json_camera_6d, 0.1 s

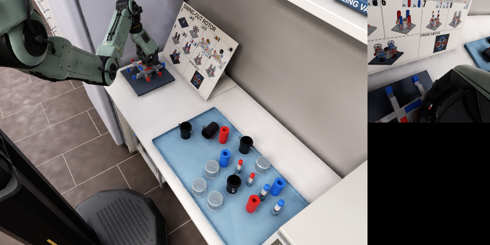R -187 -308 1302, -29 46 84, 84 54 0, 30, tips 20 31 148, 31 79 150, 8 80 150, -13 52 68. Base. Camera 949, -2 -62 -79
{"arm": {"position": [-0.187, -0.308, 1.302], "rotation": [0.451, -0.706, 0.546, 0.843, 0.537, -0.003], "gripper": 0.030, "thumb": [0.020, 0.031, 0.148], "index": [0.031, 0.079, 0.150], "middle": [0.008, 0.080, 0.150], "ring": [-0.013, 0.052, 0.068]}, "base": [0.000, 0.000, 0.000]}

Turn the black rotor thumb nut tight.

{"arm": {"position": [-0.187, -0.307, 1.301], "rotation": [0.145, -0.779, 0.610, 0.935, 0.310, 0.174], "gripper": 0.042, "thumb": [0.020, 0.024, 0.148], "index": [0.031, 0.088, 0.149], "middle": [0.008, 0.088, 0.149], "ring": [-0.013, 0.050, 0.072]}, "base": [0.000, 0.000, 0.000]}
